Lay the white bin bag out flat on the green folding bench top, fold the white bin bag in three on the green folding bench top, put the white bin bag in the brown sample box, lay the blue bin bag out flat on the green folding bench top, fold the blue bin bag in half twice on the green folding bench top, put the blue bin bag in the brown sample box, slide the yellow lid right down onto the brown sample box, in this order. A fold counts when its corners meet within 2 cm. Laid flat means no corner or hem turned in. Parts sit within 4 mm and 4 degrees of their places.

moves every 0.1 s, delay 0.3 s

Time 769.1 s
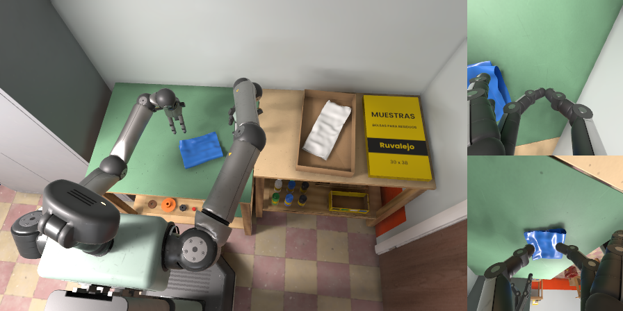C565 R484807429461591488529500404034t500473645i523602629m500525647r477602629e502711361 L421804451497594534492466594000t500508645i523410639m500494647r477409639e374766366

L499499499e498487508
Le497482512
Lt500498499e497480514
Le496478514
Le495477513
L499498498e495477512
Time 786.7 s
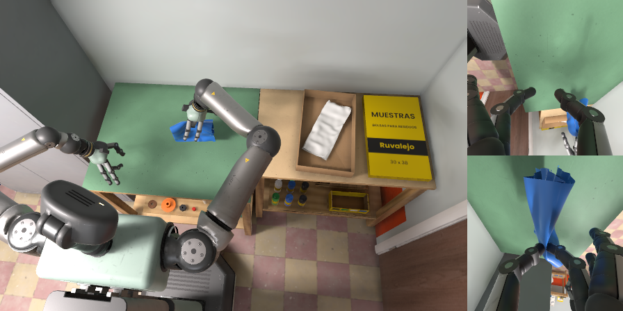C565 R441782425459590511505514401000t500491646i523578645m500508649r477577645e513704354 L366795389544589511511483598030t500525645i523398629m500477647r477398629e273721342

R516486517501508500500
R516486518501509500500
R516486518501509500500
R515487516501507500500
R512489513501506500500
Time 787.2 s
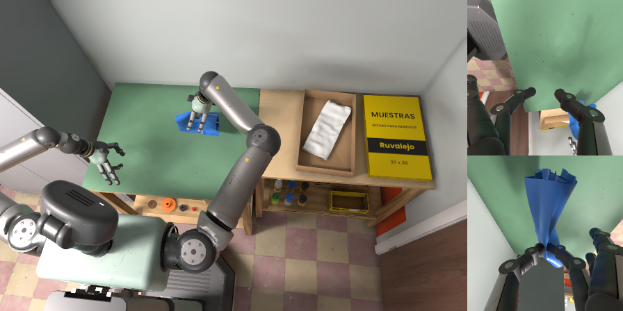C565 R448777433461590517493516401000t500491646i523578645m500508649r477577645e513702354 L366795389544589511511483598030t500525645i523398629m500477647r477398629e273721342

R508493509501505500500
R506495505501503499500
R503497501
hold
hold
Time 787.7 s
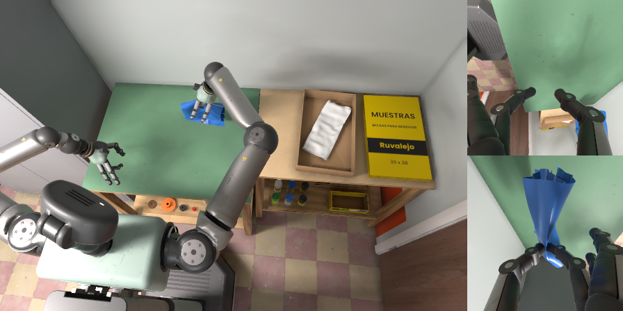C565 R454771441463590523481517403000t500491646i523578645m500508649r477577645e511700354 L366795389544589511511483598030t500525645i523398629m500477647r477398629e273721342

hold
hold
hold
hold
hold
